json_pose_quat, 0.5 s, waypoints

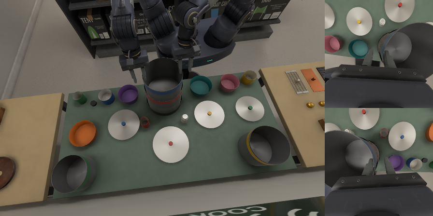R 321 -358 269, 26 2 -97, 0 -100 -2, 33. L 323 -150 271, 26 -2 -97, -2 -100 2, 33. Base. Camera 728 -319 831, -40 5 -92, 21 98 -4
{"right": {"position": [0.321, -0.358, 0.269], "rotation": [0.008, -0.991, 0.002, -0.130], "gripper": 0.033}, "left": {"position": [0.323, -0.150, 0.271], "rotation": [0.010, 0.991, -0.007, 0.132], "gripper": 0.033}, "base": [0.000, 0.000, 0.000]}

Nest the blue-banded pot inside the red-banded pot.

{"right": {"position": [0.320, -0.363, 0.186], "rotation": [0.000, -0.991, 0.004, -0.130], "gripper": 0.030}, "left": {"position": [0.322, -0.143, 0.186], "rotation": [0.001, 0.991, -0.005, 0.131], "gripper": 0.030}}
